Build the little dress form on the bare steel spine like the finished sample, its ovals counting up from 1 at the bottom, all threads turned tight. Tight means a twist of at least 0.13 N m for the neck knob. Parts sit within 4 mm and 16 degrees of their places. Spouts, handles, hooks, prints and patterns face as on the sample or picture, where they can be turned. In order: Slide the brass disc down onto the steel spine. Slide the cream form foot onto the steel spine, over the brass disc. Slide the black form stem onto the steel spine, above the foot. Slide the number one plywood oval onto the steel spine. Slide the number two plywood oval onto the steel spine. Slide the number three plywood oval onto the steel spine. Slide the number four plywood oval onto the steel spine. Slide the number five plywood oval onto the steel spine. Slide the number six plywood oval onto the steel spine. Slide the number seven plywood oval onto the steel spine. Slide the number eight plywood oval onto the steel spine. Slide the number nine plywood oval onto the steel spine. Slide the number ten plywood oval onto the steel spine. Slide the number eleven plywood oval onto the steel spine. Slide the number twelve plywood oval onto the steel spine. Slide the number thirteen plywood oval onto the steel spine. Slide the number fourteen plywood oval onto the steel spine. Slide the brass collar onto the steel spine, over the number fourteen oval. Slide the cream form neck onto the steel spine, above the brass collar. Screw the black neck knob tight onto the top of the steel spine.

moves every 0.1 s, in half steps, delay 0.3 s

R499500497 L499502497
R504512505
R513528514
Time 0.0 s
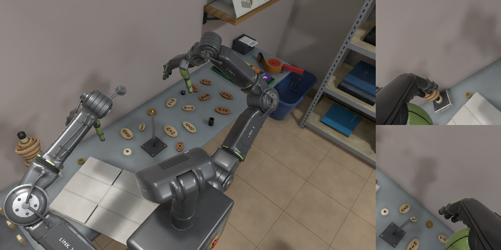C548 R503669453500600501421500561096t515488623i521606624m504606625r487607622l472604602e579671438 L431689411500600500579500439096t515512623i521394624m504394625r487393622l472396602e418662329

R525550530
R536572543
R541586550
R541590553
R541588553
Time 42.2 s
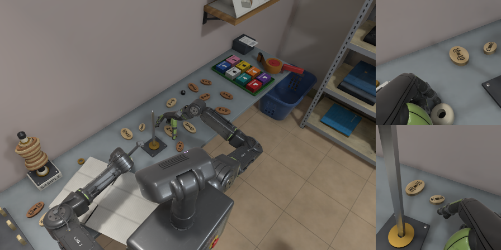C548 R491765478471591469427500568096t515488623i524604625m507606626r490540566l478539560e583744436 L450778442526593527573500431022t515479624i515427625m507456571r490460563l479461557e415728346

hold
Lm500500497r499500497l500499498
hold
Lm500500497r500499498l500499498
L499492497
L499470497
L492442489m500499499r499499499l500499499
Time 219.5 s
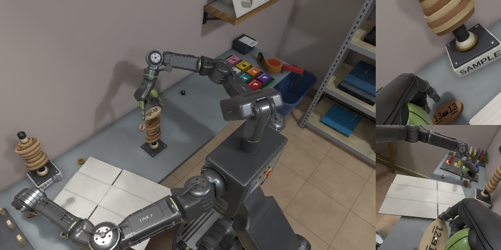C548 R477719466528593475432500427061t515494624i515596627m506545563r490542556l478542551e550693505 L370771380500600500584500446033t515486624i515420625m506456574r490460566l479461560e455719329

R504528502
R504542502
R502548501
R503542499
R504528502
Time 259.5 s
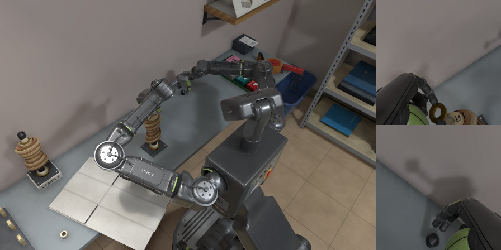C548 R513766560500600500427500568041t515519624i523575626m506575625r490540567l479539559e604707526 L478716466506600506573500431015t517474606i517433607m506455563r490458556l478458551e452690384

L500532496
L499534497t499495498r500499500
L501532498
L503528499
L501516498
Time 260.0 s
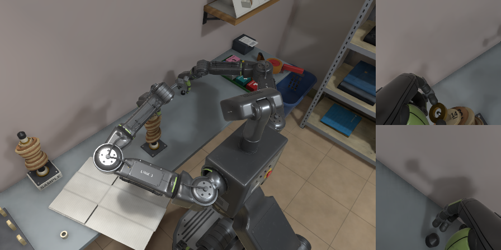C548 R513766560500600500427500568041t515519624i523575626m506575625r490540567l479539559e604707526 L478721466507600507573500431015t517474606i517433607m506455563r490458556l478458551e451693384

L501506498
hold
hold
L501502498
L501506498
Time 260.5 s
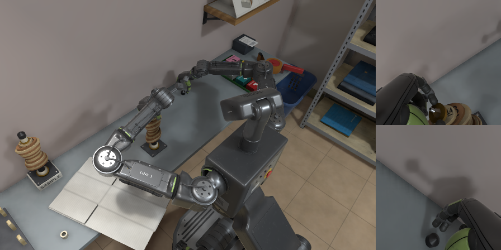C548 R513766560500600500427500568041t515519624i523575626m506575625r490540567l479539559e604707526 L478726466507600507573500431015t516474606i517433607m506455563r490457556l478458551e450696383

L501510498
L501512498
L501510498
L501510498
L499508497
L501500498
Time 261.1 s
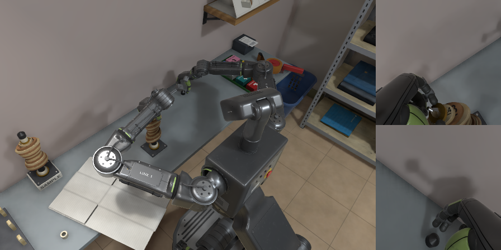C548 R513766560500600500427500568041t515519624i523575626m506575625r490540567l479539559e604707526 L478728466507600507573500431015t516474606i517433607m506455563r490457556l478458551e450697383

L501500498
hold
hold
hold
hold
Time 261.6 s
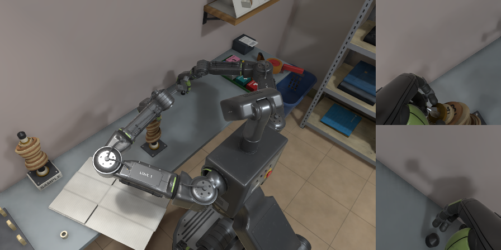C548 R513766560500600500427500568041t515519624i523575626m506575625r490540567l479539559e604707526 L478728466507600507573500431015t516474606i517433607m506455563r490457556l478458551e450697383

L500500496t501496499
Lt500498499i500503499
L499502497t500501500i500499500
L498500495t499503500i500497500
L491492487t499505500i500495500
L480484476t499506500i499494500m500501504r500501502l500501502
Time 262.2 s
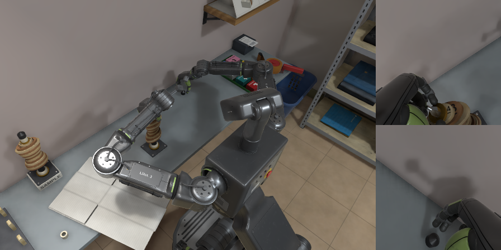C548 R513766560500600500427500568041t515519624i523575626m506575625r490540567l479539559e604707526 L478728466507600507573500431015t516474607i517433607m506455563r490457556l478458551e450697383

L464478458t500504500m500502507r500500504l500501503
L450476445t500504500i499495500m500502508r500501504l501503504
L457482450m500500506r500502506l501501505
L472488465m500499505r500502505
L488494484r500501504l500500503
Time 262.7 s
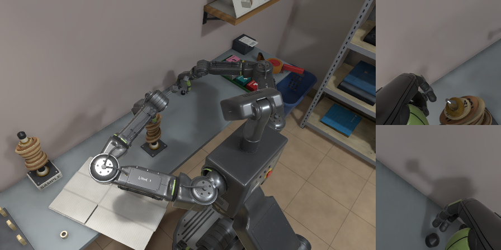C548 R513767560500600500427500568041t515519624i523575626m506575625r490540567l479539559e604707526 L472725459507600507573500432024t516480607i516426607m506457568r490458559l478459553e448697377

hold
Lm500500501r500500502l500500502
L501502498
Li500500501
Lt501502504i500497506m500500504
Lt502509513i501488515m499495523
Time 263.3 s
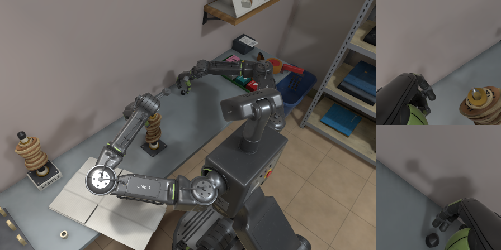C548 R513766560500600500427500568041t515519624i523575626m506575625r490540567l479539559e604707526 L466722453507600507573500431028t516482607i516423607m506456574r490460565l478461559e447698367

Lt501519517i503478516m498472544
Lt497525512i506478510m499448544
Lt499520504i505488503m499447527
Lt499511499i505496500m503462508
Lt500505499i503497500m502482501
hold
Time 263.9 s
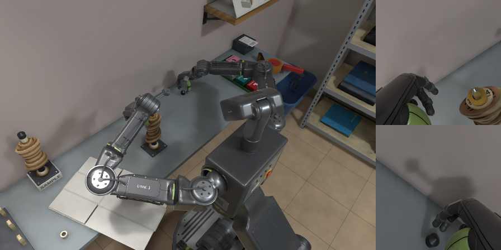C548 R513766560500600500427500568041t515519624i523575626m506575625r490540567l479539559e604707526 L466722453507600507573500431069t516500624i519401625m504433617r490460566l478461560e447698367

hold
Li500499500
L500502496t500494501i500507501m500505499
L490508483t500488501i500514501m500511499
L478518462499500502500t500487501m500512500
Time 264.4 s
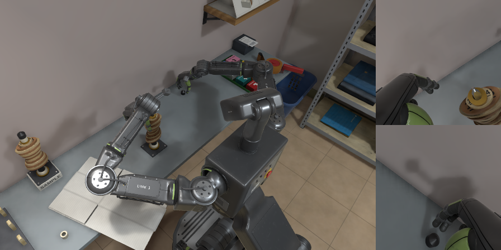C548 R513766560500600500427500568041t515519624i523575626m506575625r490540567l479539559e604707526 L466722453507600507573500431096t515513623i524395624m506394626r490460566l478461560e447698367

L463532435t500487500m500513500
L452540417497498501500t500487500i500507499m500513500e508530398
L447544408t500487500i500511500m500512500e519532388
L445544407499500502500t500487500i500512500m500512500e531532387
L445544407498500504500t500490500i500512500m500510500e541528389
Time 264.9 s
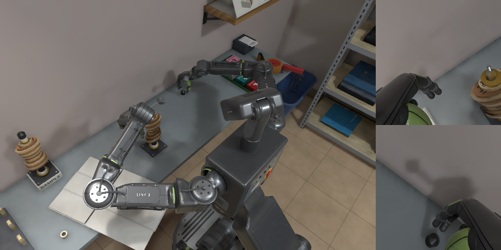C548 R513766560500600500427500568041t515519624i523575626m506575625r490540567l479539559e604707526 L460727443506600506573500432073t515497624i524409625m506409625r490460566l478461560e447702357

L447544408t500497500i500501500m500501500
L449546409497500501500t500499500i500504500m500503500
L447544408
L447544408498500504500t500495499i500505499m500505499r500500498l501500499
L447544408498500504500t500498500i500501500m500501500r500501500l501500500
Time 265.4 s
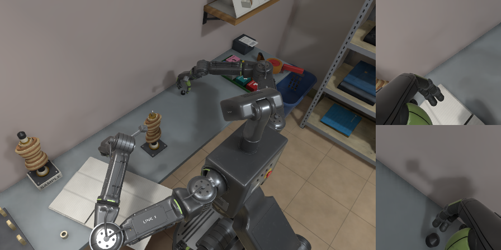C548 R513766560500600500427500568041t515519624i523575626m506575625r490540567l479539559e604707526 L445739417504600504573500432045t515482624i524422626m506422625r490460566l478461560e457710327

L446544410t500494500i500503500m500502500r500500499l501500499
L446544410497500501500t500500501i500501500m500500501r500500501l500500501
L446544410497500503500t500501500i500499500e548500462
L446544410t500503500i500499500m500499500e543504469
L446544410498498504500i500499500
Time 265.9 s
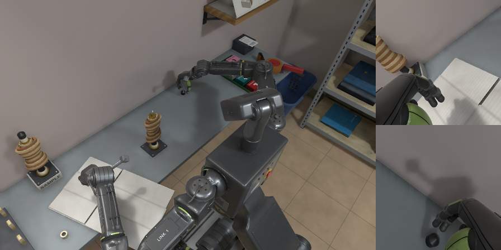C548 R513766560500600500427500568041t515519624i523575626m506575625r490540567l479539559e604707526 L430751392503600503573500432037t515478624i524427625m506426625r490460565l479461559e474713305

L447544408
L447544408498500504500
L447542413t500499500
L459534431497500501500t500495500i500502500m500502500r500500499l500500499
L473524453497500501500t501492499i500503500m500503499r500500498l500500498
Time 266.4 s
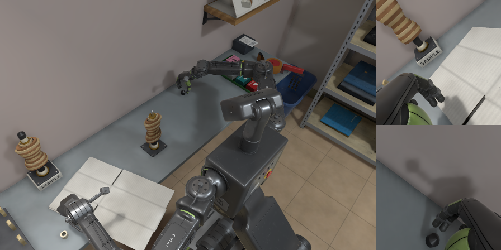C548 R513766560500600500427500568041t515519624i523575626m506575625r490540567l479539559e604707526 L415763367501600501574500432040t515481624i524426625m506425625r490460566l479461560e485712298

L486512476t500495500i500502500
Lt500501500i500499500m500499500r500500501l501500500
Lt499506500i500497500
Lt500506500
Ll500500501
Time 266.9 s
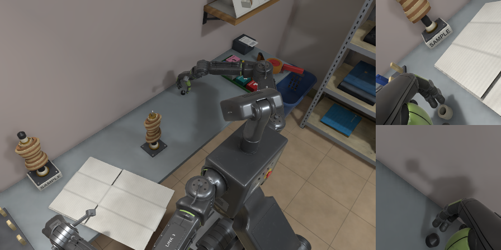C548 R513766559500600500427500568041t515519624i523575626m506575625r490540567l479539559e604707526 L406770353500600500573500432032t515475624i524428625m506428624r490460564l478461558e487712297

hold
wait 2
L501502503
hold
hold
L500500500
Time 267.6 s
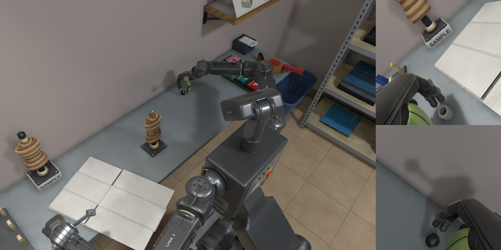C548 R513766560500600500427500568041t515519624i523575626m506575625r490540567l479539559e604707526 L406770354500600500573500432040t515481624i524425625m506426625r490460566l479461560e487712297

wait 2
L492508503
L482516505
L480524506
L484528506t500494500i500505500m500505500
L492528503t500488500i500512500m500511500
L497524501m500511500
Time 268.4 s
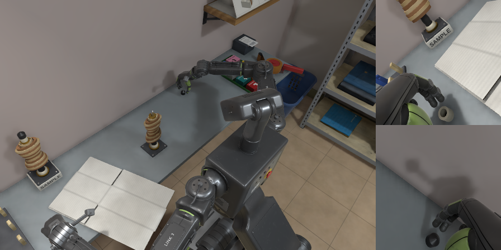C548 R513766559500600500427500568041t515519624i523575626m506575625r490540567l479539559e604707526 L404771354500600500573500432040t515481624i524425625m506426625r490460566l479461560e485712298

L501514498t500499500i500501500m500501500
Lt500495499i499502499m500502499r500500498l500500498
Lt501490498i499503499m500503499r500500497
Lt501489498i499506499m500506499r500500497l501500497
Lm500505499r500500497
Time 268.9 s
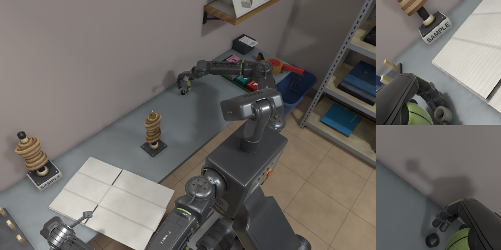C548 R513766560500600500427500568041t515519624i523575626m506575625r490540567l479539559e604707526 L402777355500600500573500432023t515472624i524434625m506434625r490460566l479461560e482713300

Lt500491498i500506499m500506498r500500497l501499497
L502498501r500500497
L503478503t500490497r500500497l500500498
L508456512t501490497r500500497l500500498
L527442538e507502494
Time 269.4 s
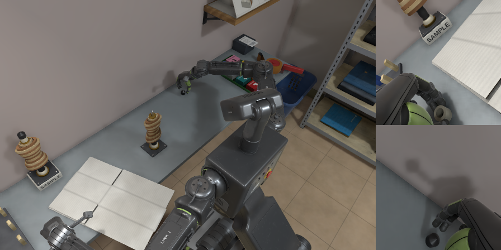C548 R513766560500600500427500568041t515519624i523575626m506575625r490540567l479539559e604707526 L402777355500600500573500432018t515469624i523436625m506436625r490460562l479460556e482713300

L547436567r500499498l500499498e503506497
L557438583
L561444589
L561448589r500499498l500499499
L561448589
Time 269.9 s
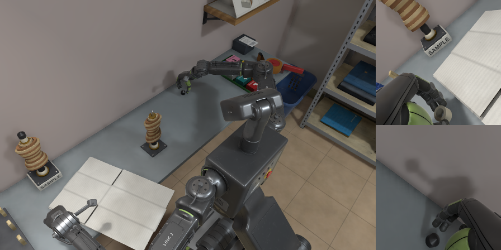C548 R513766559500600500427500568041t515519624i523575626m506575625r490540567l479539559e604707526 L407765363500600500573500432018t515469624i524437625m507436625r490460558l479460553e484713299

L561448589501502498500
L561448589t502490497r499498499l500500499
L560448591
L561448589
L561448589
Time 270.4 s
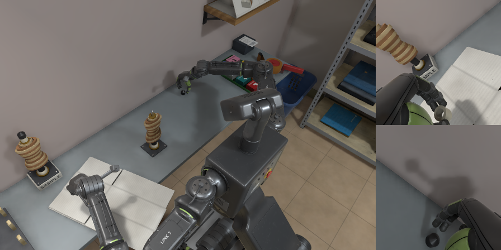C548 R513766560500600500427500568041t515519624i523575626m506575625r490540567l479539559e604707526 L424750387499600500573500432018t515469624i524437625m507436625r490458556l478458551e477713303

L561446589e436482585
L561448589e439470597
L562448587
L562448587
L561446589
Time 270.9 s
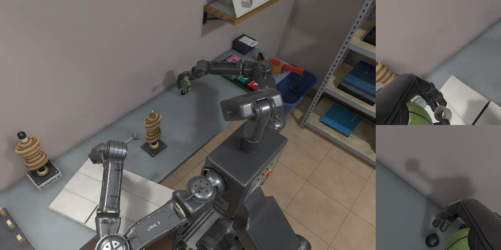C548 R513766560500600500427500568041t515519624i523575626m506575625r490540567l479539559e604707526 L441735412499600500573501432018t516469624i524436625m507436625r490457556l478458551e460711322

L561446589
L562446587e491446617
L562448587e504444614
L562450587e514446611
L561460584e522450602
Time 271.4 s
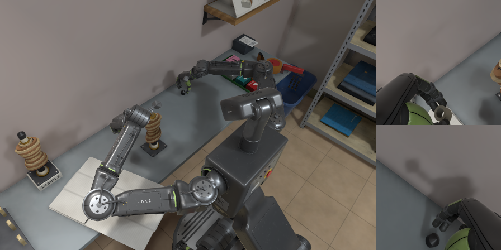C548 R513766560500600500427500568041t515519624i523575626m506575625r490540567l479539559e604707526 L457720436499600500573500432018t516469624i524436625m507436625r490457556l478458551e448700353

L556476580501500498500e531446582
L544498564e528462561
L531512543
L515514520
L505506504
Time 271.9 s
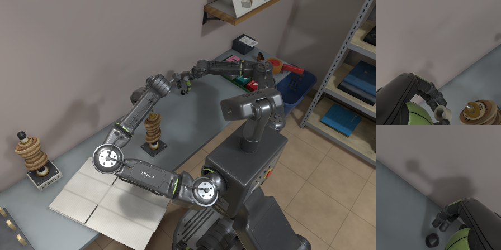C548 R513767560500600500427500568041t515519624i523575626m506575625r490540567l479539559e604707526 L473708460500600500573500432018t516469624i524436625m507436625r490457556l478458551e453685381

hold
hold
hold
hold
L500502496
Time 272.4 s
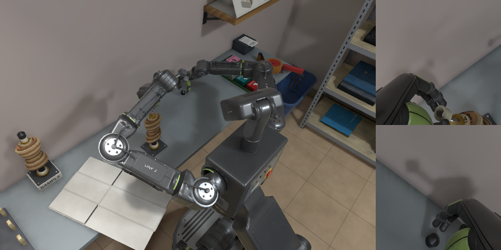C548 R513766560500600500427500568041t515519624i523575626m506575625r490540567l479539559e604707526 L478710466500600500573500432018t516469624i524436625m507436625r490457556l478458551e455683387

Li498506498
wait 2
L502508495499500502500
L506518492
L505530494
L502536496
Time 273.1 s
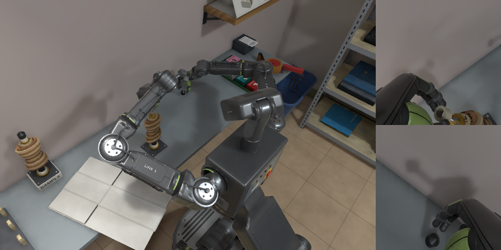C548 R513766560500600500427500568041t515519624i523575626m506575625r490540567l479539559e604707526 L478710466500600500573500432018t516469624i523437625m507437625r490457556l478458551e455684387

L501536498
L501532498
L501518498
hold
hold
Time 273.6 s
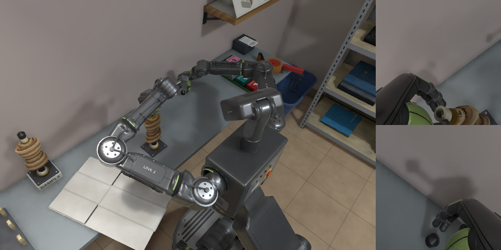C548 R513766560500600500427500568041t515519624i523575626m506575625r490540567l479539559e604707526 L478718465500600500573500432018t516469624i523437625m507437625r490457556l478458551e453687386

R501510513 L499502497t501492498i500504499m500504499
R498520528 Lt500497500i500501500m500501500
R497530525 Lt500501500i500499500m500499500
R498534514t500506500i500493500m500495500 L498498495t500503500i499497500m500497500
R500534504t500512500i500487500m500488500 L491492485t500505500i500495500m500495500
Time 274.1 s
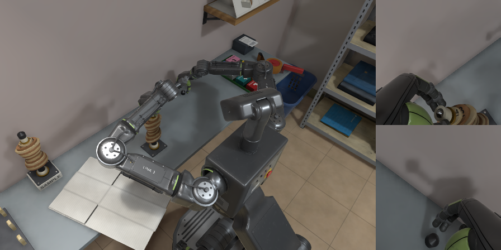C548 R513768562500600500427500568041t515519624i523575626m506575625r490540567l479539559e603708526 L478720465500600500573500432018t516469624i523436625m507436625r490457556l478458551e453689386

R500528500 L482484477t500510500i500491500m500491500r500502504l501501504
R501518498t500504500m500495500 L466478458t499508500r500501504l500501503
Rm500499500 L452476446i500496500m500496500r500502507l501502506e488500433
Rt500504499i500497499m500499500r500500499 L457480450r500501504l500501503
Rt501510498i500496499m500497499r500500497l500500498 L472488465r500500504l500500503
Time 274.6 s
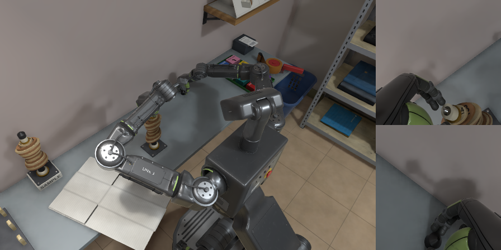C548 R512776565500600500427500568022t515528625i524564626m506566625r490540567l479539559e601711526 L476718463500600500573500432029t516475624i523431625m507431625r490457556l478459551e452688383

Rt501513497i499495498m500495498 L487496485r500500502l500500502
Rt501512497r500500497l501500497 L497500497r500500502
Rt501512497i499493498m500494498r500500497 Lr500500502
Rr500500497l501501498 Lr500500502l501500501
Rr500500497l500500498 Lr500501501l501500501
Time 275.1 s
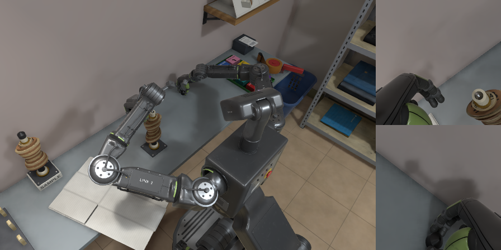C548 R512776565500600500427500568020t515529624i524562626m506564625r490540564l479540558e601711526 L467714453500600500573500432039t515480624i523427625m507427625r490459563l478460557e450689371

Rr500500497l500500498 Lr500501501
R502490496 L495496491t500511500i500489500m500489500
R501466494r500501497l500501498 L483490479
R492442474500492500500 L466482458t500509500
R479428440500480500500e508466497 L448472440
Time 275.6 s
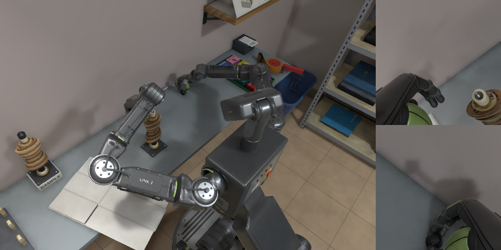C548 R512776565500600500427500568019t515529624i524562625m506564625r490540560l479540555e601711526 L467714453500600500573500432039t515480624i523427625m507427625r490460566l479461559e450689371

R471424417500472500500r500501498l500501498e502460496 L445470436
R467428406501468498500 L459478451
R468434405500468500500 L477488472
R468434405498468499500r499502499 L492494490
R468432405498468499500
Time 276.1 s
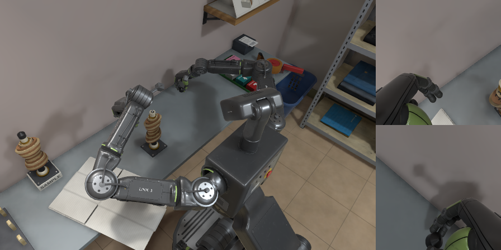C548 R508761554500600500419500559019t515529624i524562626m506564625r490541557l478541552e603705525 L456708441500600500573500432060t515491624i523416625m507416625r490460566l479461559e450691358

R466434404500468500500
R468436405500468500500e467466492
R468434405498470499500e466462489
R468434405497470501500e459468488
R468434405497468501500e454470486
